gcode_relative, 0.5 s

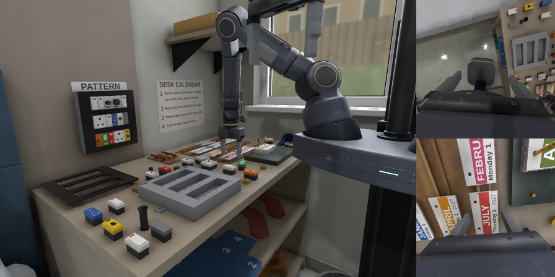R 163 -524 807, 0 0 -100, -29 96 0, 72. L 445 -35 1147, 0 0 -100, 0 -100 0, 110. Base. Camera 777 249 1093, -53 -82 -21, -84 54 -3

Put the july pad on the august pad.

T1 G91 G1 X0.1 Y-0.4 Z-0.6 A0.0 B0.0 C0.0 S53.1
